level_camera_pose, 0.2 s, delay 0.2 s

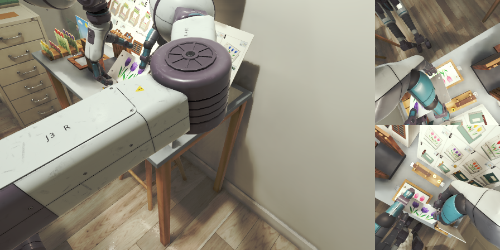R -117 399 692, -52 68 -53, 46 74 50, 0, tips 21 48 153, 34 66 155, 9 67 153. L -220 412 727, 41 77 49, 52 -64 57, 119, tips 21 14 152, 30 -128 154, 6 -131 154. Base. Camera 578, 4 69 72, 100 -6 0
R471600423448568447546574550000t500500500i500500500m500500500 L445603432541577549552436557119t500500500i500500500m500500500 B500500500

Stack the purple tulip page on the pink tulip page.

Rt502515495i498490496m499495498 L446605433541577549552437557119i500499499
